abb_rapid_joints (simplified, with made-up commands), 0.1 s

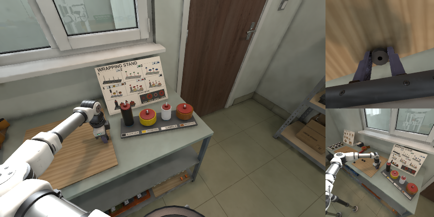R joints -87 89 104 84 89 76 63, 645 412 21, 2 0 -100, 87 50 1, 31. Torso joints 581. Base. Camera 252 17 659, 72 15 -67, 20 -98 0
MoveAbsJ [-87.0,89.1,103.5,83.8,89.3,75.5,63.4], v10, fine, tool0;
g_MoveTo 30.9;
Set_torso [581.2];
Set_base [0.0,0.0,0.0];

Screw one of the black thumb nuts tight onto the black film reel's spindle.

MoveAbsJ [-87.2,90.8,102.2,84.6,87.9,76.9,61.7], v100, fine, tool0;
g_MoveTo 25.0;
Set_base [0.0,0.1,0.0];
